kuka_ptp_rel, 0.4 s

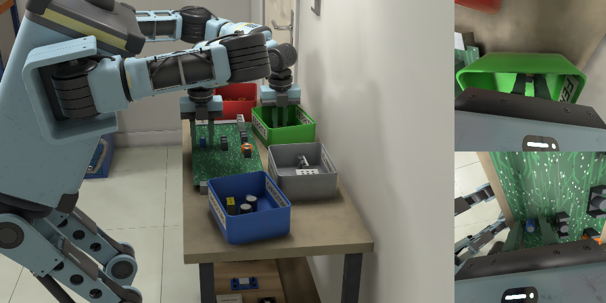R joints 126 7 -108 114 -89 71 23, 347 22 18, 0 0 -100, 99 -13 0, 34. L joints 114 20 -98 73 89 -80 -45, 593 111 -3, 1 1 -100, 99 -15 1, 15. Torso joints 396. Base. Camera 129 -1362 660, 18 88 -44, 98 -21 -2

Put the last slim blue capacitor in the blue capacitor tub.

R: GRIP(0.4)
L: PTP_REL {A1 0.01, A2 0.02, A3 0.00, A4 0.05, A5 0.00, A6 0.00, A7 0.02}
L: GRIP(0.3)
